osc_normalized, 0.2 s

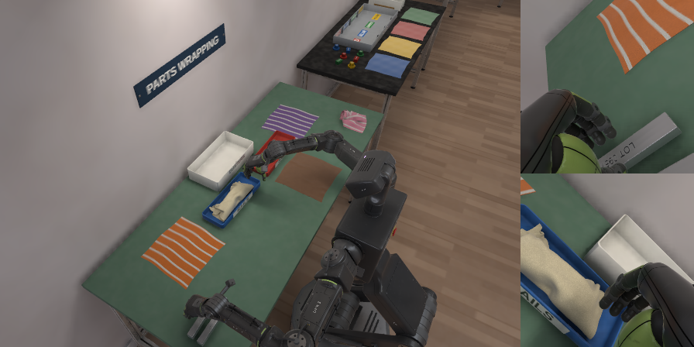R 576 -82 138, 0 0 -100, 99 17 0, 59, tips 8 -1 124, 21 72 125, 4 72 125, -13 72 122, -28 70 110. L 422 526 49, -1 1 -100, -100 -2 1, 29, tips 16 -25 125, 21 -68 126, 4 -69 126, -12 -69 122, -27 -71 109. Base. Camera -80 890 1407, 37 -58 -73, -85 -53 -1

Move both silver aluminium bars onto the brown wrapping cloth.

[0.000, 0.000, 0.000, 0.000, 0.000, 0.000, -0.22, 0.000, 0.000, 0.000, 0.000, 0.000, 0.000, 0.000, 0.000, 0.000, 0.000, 0.000, 0.000, 0.000, 0.000, 0.000, -0.013, 0.000, 0.004, 0.000, 0.000, 0.000, -0.33, -0.006, 0.145, 0.000, 0.000, -0.144, 0.000, 0.000, -0.143, 0.000, 0.000, -0.137, 0.000, -0.006, -0.136, -0.006, 0.000, 0.000, 0.000]
